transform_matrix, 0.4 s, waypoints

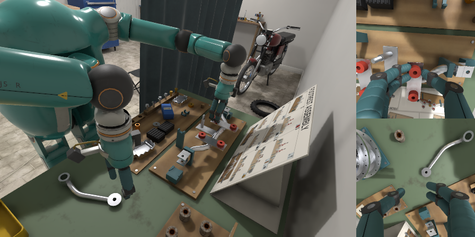R 521 -173 968, 0 1 -100, -90 44 1, 43, tips 0 -31 146, 12 29 146, -12 29 147. L 570 268 937, -2 -2 -100, 0 100 -2, 19, tips 0 20 145, 12 -17 146, -12 -17 147. Base. Camera 747 -351 1346, -40 71 -57, 83 54 9
right matrix: -0.439 -0.898 -0.002 0.521 -0.898 0.439 0.008 -0.173 -0.006 0.005 -1.000 0.968; gripper: 0.043; thumb: 0.000 -0.031 0.146; index: 0.012 0.029 0.146; middle: -0.012 0.029 0.147
left matrix: -1.000 -0.003 -0.016 0.570 -0.002 1.000 -0.023 0.268 0.016 -0.023 -1.000 0.937; gripper: 0.019; thumb: 0.000 0.020 0.145; index: 0.012 -0.017 0.146; middle: -0.012 -0.017 0.147
base: 0.000 0.000 0.000

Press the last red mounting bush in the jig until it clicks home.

left matrix: -1.000 -0.002 0.006 0.570 -0.002 1.000 0.001 0.269 -0.006 0.001 -1.000 0.947; gripper: 0.030; thumb: 0.000 0.023 0.145; index: 0.012 -0.023 0.146; middle: -0.012 -0.023 0.147
